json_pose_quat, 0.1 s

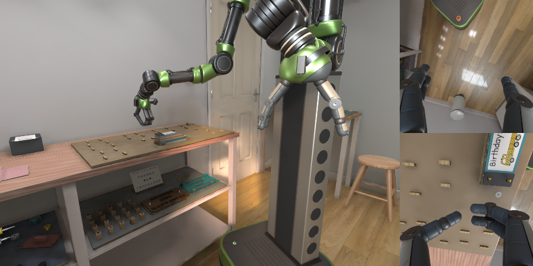R 567 -344 113, 5 -8 -100, -49 87 -9, 14, tips 0 -16 129, 12 15 131, -12 15 131. L 320 393 213, 0 0 -100, -58 82 0, 126, tips 0 75 145, 12 -74 147, -12 -74 147. Base. Camera 660 705 295, -35 -91 -22, -93 36 -3
{"right": {"position": [0.567, -0.344, 0.113], "rotation": [0.012, -0.255, 0.966, -0.045], "gripper": 0.014, "thumb": [0.000, -0.016, 0.129], "index": [0.012, 0.015, 0.131], "middle": [-0.012, 0.015, 0.131]}, "left": {"position": [0.320, 0.393, 0.213], "rotation": [0.000, -0.304, 0.953, 0.000], "gripper": 0.126, "thumb": [0.000, 0.075, 0.145], "index": [0.012, -0.074, 0.147], "middle": [-0.012, -0.074, 0.147]}, "base": [0.000, 0.000, 0.000]}

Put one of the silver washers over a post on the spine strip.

{"right": {"position": [0.567, -0.345, 0.113], "rotation": [0.012, -0.255, 0.966, -0.044], "middle": [-0.012, 0.015, 0.130]}, "left": {"position": [0.320, 0.392, 0.213], "rotation": [0.000, -0.304, 0.953, 0.001]}, "base": [-0.042, -0.034, 0.103]}
